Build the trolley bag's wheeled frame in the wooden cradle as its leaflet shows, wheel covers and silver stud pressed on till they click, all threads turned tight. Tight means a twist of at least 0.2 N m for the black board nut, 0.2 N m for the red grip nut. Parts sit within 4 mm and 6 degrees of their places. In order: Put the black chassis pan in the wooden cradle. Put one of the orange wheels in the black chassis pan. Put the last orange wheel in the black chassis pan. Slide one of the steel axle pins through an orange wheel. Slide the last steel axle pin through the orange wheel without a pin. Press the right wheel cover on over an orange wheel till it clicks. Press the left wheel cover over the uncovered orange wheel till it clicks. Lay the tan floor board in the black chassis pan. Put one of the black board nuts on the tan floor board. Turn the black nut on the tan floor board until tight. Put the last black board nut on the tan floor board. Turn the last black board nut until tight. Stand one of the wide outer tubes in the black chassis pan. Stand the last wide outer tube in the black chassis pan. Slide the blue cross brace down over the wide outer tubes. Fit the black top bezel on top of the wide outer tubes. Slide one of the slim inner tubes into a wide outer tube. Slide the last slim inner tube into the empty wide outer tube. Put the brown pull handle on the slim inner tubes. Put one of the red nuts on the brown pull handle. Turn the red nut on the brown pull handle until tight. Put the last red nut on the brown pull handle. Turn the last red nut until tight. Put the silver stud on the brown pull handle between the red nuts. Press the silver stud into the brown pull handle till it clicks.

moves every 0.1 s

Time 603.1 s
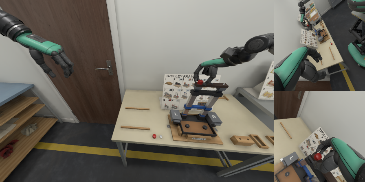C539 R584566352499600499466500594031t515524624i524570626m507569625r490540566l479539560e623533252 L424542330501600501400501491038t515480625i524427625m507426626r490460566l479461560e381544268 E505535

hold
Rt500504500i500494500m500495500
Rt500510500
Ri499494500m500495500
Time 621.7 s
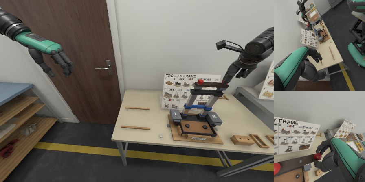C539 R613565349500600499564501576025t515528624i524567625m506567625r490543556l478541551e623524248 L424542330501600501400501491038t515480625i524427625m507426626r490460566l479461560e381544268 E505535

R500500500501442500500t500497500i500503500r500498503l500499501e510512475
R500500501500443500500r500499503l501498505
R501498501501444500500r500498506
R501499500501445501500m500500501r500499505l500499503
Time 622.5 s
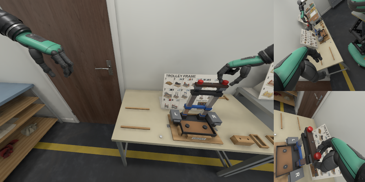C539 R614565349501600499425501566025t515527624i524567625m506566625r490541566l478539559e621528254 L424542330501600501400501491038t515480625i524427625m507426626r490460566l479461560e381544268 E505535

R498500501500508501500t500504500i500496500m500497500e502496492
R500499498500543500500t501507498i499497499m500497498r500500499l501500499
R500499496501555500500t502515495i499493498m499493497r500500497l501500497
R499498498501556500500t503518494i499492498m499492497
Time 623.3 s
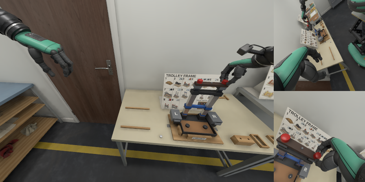C539 R614565348500600499525501597015t514532623i524565625m505560624r490540561l479539555e626527242 L424542330501600501400501491038t515480625i524427625m507426626r490460566l479461560e381543268 E505535

R499498500500558499500t503513497m501496499l500500498
R499499501500560499500t502509497i499494498m500498499e482480536
R499499502500561499500t501504499i500498499m499499499r500500501l500500501
R499498502500557499500t500500499i500501500m499500500
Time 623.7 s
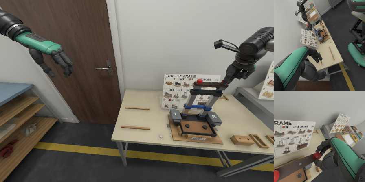C539 R613565349499600500588501548017t514531624i525565625m506561624r490540560l479539554e619521255 L424542330501600501400501491038t515480625i524427625m507426626r490460566l479461560e381544268 E505535

R499499501500538499500t500499500i500501500m500501500
Rt500499500i500502500m500502500
Rt500498500i500502500m500502500
Rt501497500i500504500m500504500
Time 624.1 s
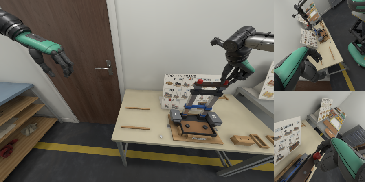C539 R613565349500600500599500517021t513529624i525567625m505563625r490540561l479539555e615519262 L424542330501600501400501491038t515480625i524427625m507426626r490460566l479461560e381544268 E505535

hold
Rt501497500i499501500m500504500r500500502l500500502
Rm501503500
R500500500499495500500t501498501r500500502l500500503
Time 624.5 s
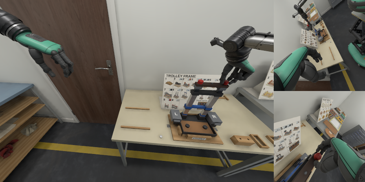C539 R613565349500600500599500517028t514526624i524570625m506568625r490540562l478539556e615519262 L425542330501600501400501491038t515480625i524427625m507426626r490460566l479461560e381544268 E505535

R501500499499475500500t501498501m501502501r500500502e512501481
R501499498500455501500r500500502
R501499497500443501500m500501500r500500502l501500502
R501499498501440501500r500500502
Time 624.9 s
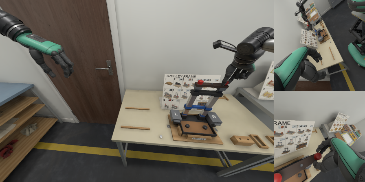C539 R613565349500600498578501563031t515524625i524569625m506570625r490540565l479539559e621522251 L425542330501600501400501491038t515480625i524427625m507426626r490460566l479461560e381544268 E505535

R501500499501441500500
R500499500501442500500
R500499501501443501500e504506487
R501499501501445501500
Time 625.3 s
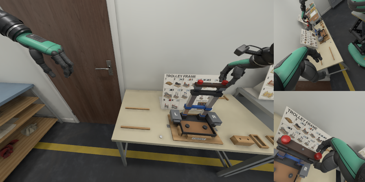C539 R614565348501600498508502600031t515524625i524569625m506570625r490540566l479539560e626528242 L424542330501600501400501491038t515480625i524427625m507426626r490460566l479461560e381544268 E505535

R502499500501446501500
R501499500501445501500t500501500
R501499501500444501500t500506500i500495500m500496500
R500499501500442501500
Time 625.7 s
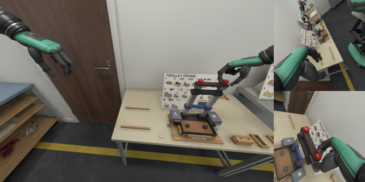C539 R614564348501600499438502578028t515526625i524568625m506569625r490540566l479539560e623527250 L424541330501600501400501491038t515480625i524427625m507426626r490460566l479461560e381543268 E505535

R499499501500469501500t500505500i500495500m500496500
R498500501500513501500t500503499i500498499m500499500
R500499498500546500500t501511497i499495499m500496499r500500498l500500498e517498460
R500498497501555500500t502517495i499492498m500493498r500500497l500500497
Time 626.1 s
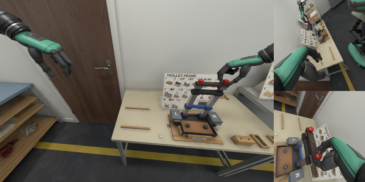C539 R614565348501600498437502578019t514531624i524564625m506565625r490540565l479539559e623527249 L424542329501600501400501491038t515480625i524427625m507426626r490460566l479461560e381543267 E505535

R499498498501555500500t503517495i498491498m500492497
R498499500501555500500i498490497m499491497r500500497l501500497
R498499502501555500500t502511497i499493498m499494498r500500497
R499499502501556500500t502509497i499494498m500495498r500500497l501501498
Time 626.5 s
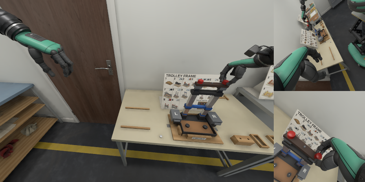C539 R614565348500600499509501600017t515532624i524564625m506564625r490540561l479539556e626527241 L424542330501600501400501491038t515480625i524427625m507426626r490460566l479461560e381543268 E505535

R499499500500557499500t501507498i499495499m500497499r500500497l500500498e493486516
R499498500500559499500t501505499i499496499l500500498
R500498500500560499500t501504499i500498499m500498499l500500499e481478537
R500500501499560499500t501502500i500499500m500499500r500500501l500500501
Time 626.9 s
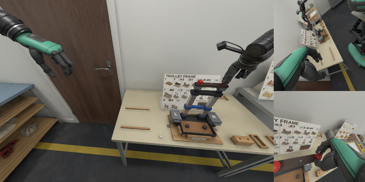C539 R613565349499600500578501563018t514531624i524564625m506564625r491540559l479540553e621522251 L425542330501600501400501491038t515480625i524427625m507426626r490460566l479461560e381544268 E505535

R500499501499550499500t501500500i500501500m500501500
R499499500499510499500t500499500i500501500m500502500
R500500499499468500500t500499500i500502500m500502500e514506476
R502499497499445500500t500498500i500502500m500503500
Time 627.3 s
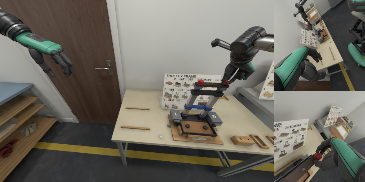C539 R613565349500600499589501546021t514529624i524566625m506566625r491540560l479540555e619520254 L425542330501600501400501491038t515480625i524427625m507426626r490460566l479461560e382544267 E505535

R502499497500440500500t500495500i500504500m500504500r500500501l501500501
R501500498500441500500t501495500r500500502l500500502
R500500500501442500500l500500503
R500500501501443501500r500500502l500500503e505508487
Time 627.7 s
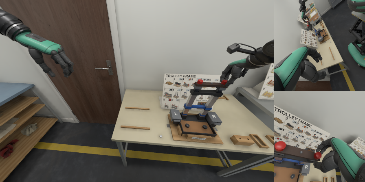C539 R614565348501600498528501596030t515525624i524569625m506570625r491540562l479539556e625527243 L424542330501600501400501491038t515480625i524427625m507426626r490460566l479461560e381544268 E505535

R501500501500444501500r500500502
R501498500501445501500l500500502
R501499500501445501500t500501500i499499500r499500503
R501499501500444501500t500505500i499494500m500495500
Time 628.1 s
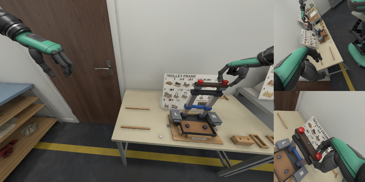C539 R614565348501600499454502589030t515524624i524569625m506570625r490540564l479539559e625528246 L424542330501600501400501491038t515480625i524427625m507426626r490460566l479461560e381544268 E505535

R500500502500442501500
R499500501501469501500t500505500i500495500m500495500
R499500500501513501500t500503499i500498499m500500499e506499487
R500499498500545500500t501511497i499495498m500497498r500501498l501500498
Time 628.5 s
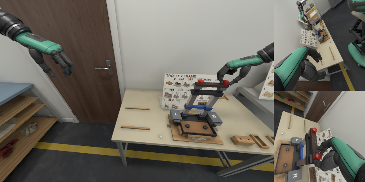C539 R614565349501600499424501565020t515529624i524564625m506565625r490540566l478539559e621527253 L425542330501600501400501491038t515480625i524427625m507426626r490460566l479461560e381543267 E505535

R499498497500555500500t502516494i499493497m500493497r500500497
R499499498501555500500t502517494i499492497m500491496l501500497
R499499500501555500500i499491497m500491496r500500497e505497481
R498499502501555500500t502517494i499490497m500489496r500500497l501500498
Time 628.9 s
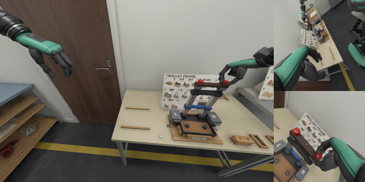C539 R614565348500600499490501599016t515533623i524563624m506565624r490540563l479540557e626528242 L424542330501600501400501491038t515480625i524427625m507426626r490460566l479461560e381544268 E505535

R498498501500556500500r500500497l500500498
R499498500500557500500r500500497l500500498
R500498500500558499500t502516495i498492498m499491497l500500498e487482528
R500499501500559499500t502511497i498495499m499494498
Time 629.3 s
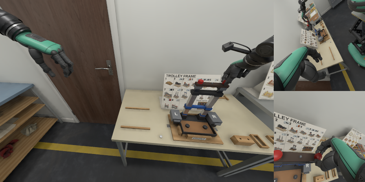C539 R614565348499600499563501578016t515532623i524562625m506564624r490540559l479540554e623523247 L424542330501600501400501491038t515480625i524427625m507426626r490460566l479461560e381544268 E505535

R500499501499560499500t500503499i500499499m500498499r500500501l500500501e474478544
R499499501499556499500t500499500i501500500m501501500
R499499500499536499500i501501500m501502500
R499499499t501499500i500502500m500502500
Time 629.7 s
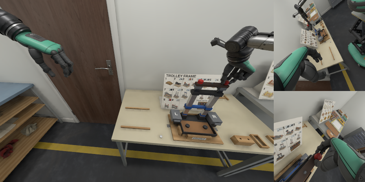C539 R613565349500600500598500519020t514530624i525563625m507566625r490540560l478540555e615517261 L425542330501600501400501491038t515480625i524427625m507426626r490460566l479461560e382543267 E505535

R501499498499503500500t501498500i500503500m500502500
Rt501497500i500504500m500502500
Ri500502500m500501500
Rt500498500i500502500r500500501l501500501
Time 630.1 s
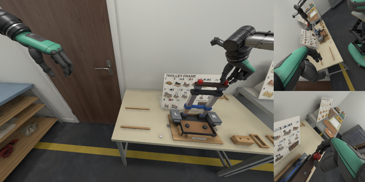C539 R613564349500600500599500516025t515527624i525567625m507569625r490540560l478540555e614517262 L424542330501600501400501491038t515480625i524427625m507426626r490460566l479461560e381544268 E505535

Rt500498500i499502500m500501500r500500502l500500502
R500500500500496500500t500498500
R500500499500477501500t500498500r500500502l500500502
R500500499500455501500t500498501i500501501r500500502e523510465
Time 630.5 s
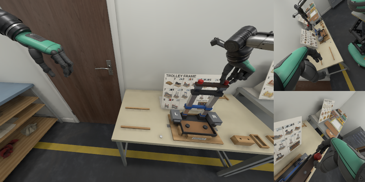C539 R613565349500600499596500527029t515525624i524569625m507569625r490539562l478540557e616517259 L425542330501600501400501491038t515480625i524427625m507426626r490460566l479461560e381544268 E505535

R501500498500443501500r500500502l500500502
R501499498501440500500r500500502
R500500499501441500500
R500500500501442500500r500501501l501500501
